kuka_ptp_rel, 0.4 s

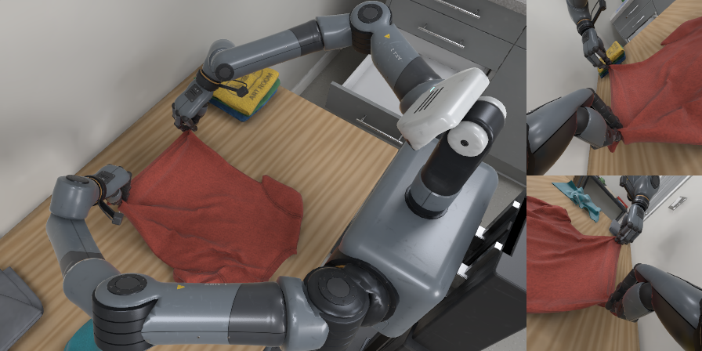R joints 82 56 -88 87 117 -38 -44, 650 -100 901, 12 1 -99, 26 97 4, 0, tips 12 46 121, 23 41 121, 6 55 127, -13 48 121. L joints 85 60 -113 72 -17 39 87, 649 168 896, 12 -2 -99, -25 97 -5, 0, tips 13 -37 124, 24 -49 124, 6 -52 126, -13 -48 121. Torso joints 635. Base. Camera 79 460 1864, 28 -47 -83, -82 -57 4

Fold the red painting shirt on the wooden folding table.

R: PTP_REL {A1 -2.77, A2 -6.44, A3 -0.67, A4 -8.09, A5 -3.91, A6 4.28, A7 -0.19}
L: PTP_REL {A1 -5.14, A2 -6.07, A3 1.93, A4 -8.88, A5 2.24, A6 -2.18, A7 -4.20}
